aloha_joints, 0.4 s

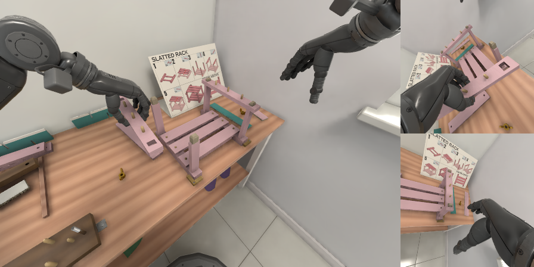R joints 128 68 -78 109 -92 95 -140, 467 -328 1088, 0 0 -100, 100 0 0, 96, tips 15 -12 123, 21 106 124, 4 106 125, -13 107 122, -28 104 102. L joints 96 41 -58 101 95 -82 -4, 504 105 995, 1 0 -100, -44 90 -1, 30, tips 15 -24 124, 21 -69 125, 4 -69 125, -13 -69 122, -28 -66 110. Torso joints 179. Base. Camera 164 -16 1262, 69 -14 -71, -17 -99 3
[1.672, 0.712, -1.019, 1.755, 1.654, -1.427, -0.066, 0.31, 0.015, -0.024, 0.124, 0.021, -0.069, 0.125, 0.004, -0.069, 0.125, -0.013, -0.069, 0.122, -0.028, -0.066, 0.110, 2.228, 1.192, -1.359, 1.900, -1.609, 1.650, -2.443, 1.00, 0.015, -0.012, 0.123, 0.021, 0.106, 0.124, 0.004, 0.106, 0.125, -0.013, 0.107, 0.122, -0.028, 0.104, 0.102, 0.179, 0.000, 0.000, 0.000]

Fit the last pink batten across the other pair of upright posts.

[1.759, 0.472, -1.061, 1.609, 1.572, -1.428, 0.046, 0.16, 0.016, -0.047, 0.118, 0.021, -0.058, 0.122, 0.004, -0.063, 0.123, -0.012, -0.066, 0.122, -0.028, -0.066, 0.110, 2.230, 1.192, -1.358, 1.899, -1.608, 1.651, -2.443, 1.00, 0.015, -0.012, 0.123, 0.021, 0.106, 0.124, 0.004, 0.106, 0.125, -0.013, 0.107, 0.122, -0.028, 0.104, 0.102, 0.178, 0.000, 0.000, 0.000]
